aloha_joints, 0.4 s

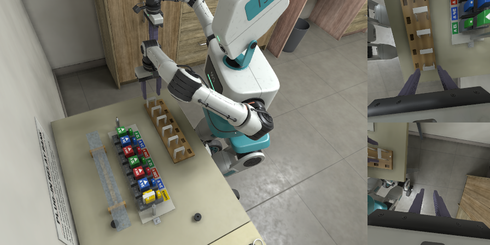R joints 150 79 -123 115 -69 110 22, 335 -390 192, 0 0 -100, 25 -97 0, 31. L joints 120 -12 -109 78 -54 75 5, 380 -123 97, -1 0 -100, 96 26 0, 58. Torso joints 218. Base. Camera 478 678 952, -20 -57 -80, -97 21 10
[2.094, -0.201, -1.905, 1.366, -0.949, 1.302, 0.084, 0.45, 2.617, 1.373, -2.138, 2.002, -1.199, 1.912, 0.382, 0.24, 0.218, 0.000, 0.000, 0.000]

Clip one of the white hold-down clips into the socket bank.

[2.089, -0.196, -1.908, 1.376, -0.956, 1.290, 0.083, 0.45, 2.618, 1.374, -2.138, 2.002, -1.199, 1.912, 0.382, 0.24, 0.218, 0.000, 0.000, 0.000]
